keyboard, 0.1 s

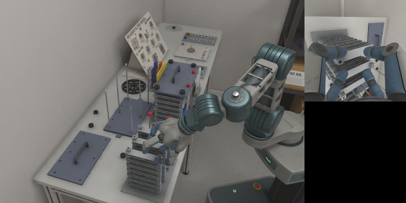R 13 705 644, -56 81 19, -32 -41 85, 54, tips 0 -37 158, 36 0 158, 0 36 158, -37 0 158. Base. Camera 951, 0 62 79, 100 -1 0

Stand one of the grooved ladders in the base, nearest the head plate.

> d1 f7
